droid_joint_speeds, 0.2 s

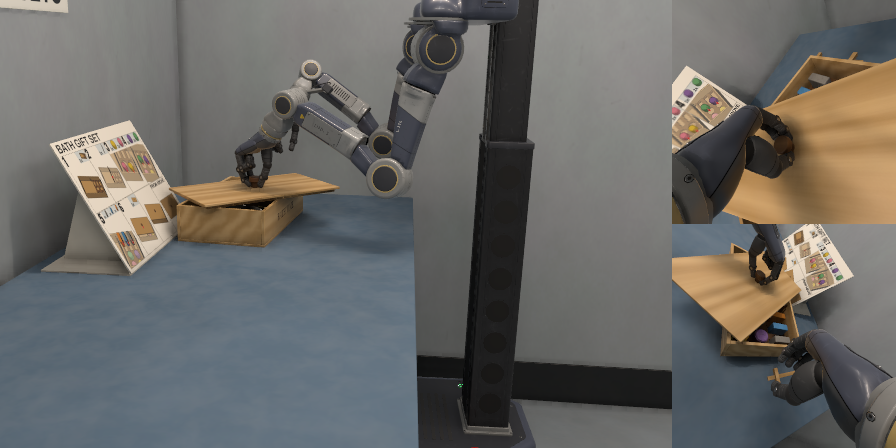R joints 35 28 -22 99 44 -102 -45, 473 -218 167, 0 0 -100, 64 77 0, 32, tips 15 24 124, 21 70 126, 4 70 125, -12 71 122, -27 73 109. L joints 6 21 -24 98 14 -79 -7, 509 65 120, 1 0 -100, -88 47 -1, 13, tips 15 -33 123, 25 -62 125, 6 -61 124, -10 -42 56, -22 -42 51. Torso joints 637. Base. Camera 194 1793 475, 6 -96 -26, -100 -7 2

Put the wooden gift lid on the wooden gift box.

[0.00, 0.00, 0.00, 0.00, 0.00, 0.00, 0.00, 0.67, 0.000, 0.000, 0.000, 0.000, 0.000, 0.000, 0.000, 0.000, 0.000, 0.000, 0.000, 0.000, 0.000, 0.000, 0.000, -0.03, 0.02, 0.00, 0.02, -0.05, -0.05, 0.09, 1.00, 0.000, 0.000, 0.000, 0.000, 0.000, 0.000, 0.000, 0.000, 0.000, 0.000, 0.000, 0.000, 0.000, 0.000, 0.000, 0.000, 0.000, 0.000, 0.00]
